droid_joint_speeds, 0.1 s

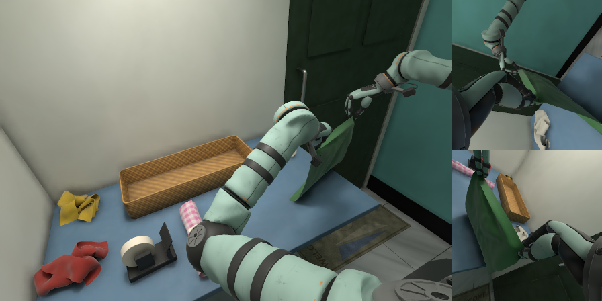R joints 64 72 -38 97 115 -69 9, 577 -242 995, 6 13 -99, 70 70 14, 0, tips 12 33 105, 18 41 105, 3 37 104. L joints 67 36 -37 112 84 -75 6, 508 -28 995, 40 -20 -90, -9 96 -26, 0, tips 13 -35 105, 19 -40 105, 5 -38 105. Torso joints 198. Base. Camera 98 397 1370, 77 -30 -56, -42 -91 -8

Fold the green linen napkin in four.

[-0.10, 0.07, 0.03, 0.10, -0.02, 0.07, -0.01, 1.00, 0.000, 0.000, 0.000, 0.000, 0.000, 0.000, 0.000, 0.000, 0.000, -0.03, -0.01, -0.03, 0.08, -0.08, 0.00, 0.08, 1.00, 0.000, 0.000, 0.000, 0.000, 0.000, 0.000, 0.000, 0.000, 0.000, 0.000, 0.000, 0.000, 0.00]
